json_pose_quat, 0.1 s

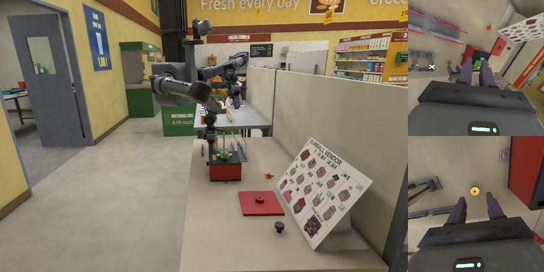R 289 -105 78, 0 0 -100, 45 -89 0, 46. L 407 53 342, 37 -43 -82, 54 -63 57, 20. Base. Camera 885 -1326 631, -44 84 -32, 89 46 -3
{"right": {"position": [0.289, -0.105, 0.078], "rotation": [0.002, -0.973, -0.232, 0.001], "gripper": 0.046}, "left": {"position": [0.407, 0.053, 0.342], "rotation": [0.279, 0.896, 0.330, 0.102], "gripper": 0.020}, "base": [0.000, 0.000, 0.000]}

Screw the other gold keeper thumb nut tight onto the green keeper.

{"right": {"position": [0.289, -0.101, 0.069], "rotation": [0.003, -0.974, -0.228, 0.000]}, "left": {"position": [0.407, 0.052, 0.342]}}
